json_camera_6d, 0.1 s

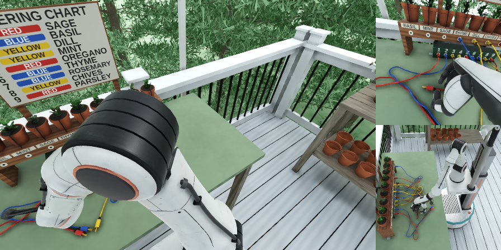R -488 307 680, -43 72 55, -24 -67 70, 10, tips 24 44 154, 25 89 157, 9 61 105, -14 57 94, -31 55 85. Base. Head -33 44. Camera 721, 0 -72 -69
{"arm": {"position": [-0.488, 0.307, 0.680], "rotation": [-0.873, -0.167, -0.458, -0.237, -0.675, 0.699], "gripper": 0.010, "thumb": [0.024, 0.044, 0.154], "index": [0.025, 0.089, 0.157], "middle": [0.009, 0.061, 0.105], "ring": [-0.014, 0.057, 0.094], "little": [-0.031, 0.055, 0.085]}, "base": [0.000, 0.000, 0.000], "head": [-0.571, 0.766]}

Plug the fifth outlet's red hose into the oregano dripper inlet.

{"arm": {"position": [-0.511, 0.316, 0.688], "rotation": [-0.854, -0.119, -0.506, -0.313, -0.659, 0.684], "gripper": 0.010, "thumb": [0.024, 0.045, 0.154], "index": [0.025, 0.089, 0.157], "middle": [0.008, 0.062, 0.105], "ring": [-0.014, 0.057, 0.094], "little": [-0.030, 0.055, 0.085]}, "base": [0.000, 0.000, 0.000], "head": [-0.571, 0.767]}
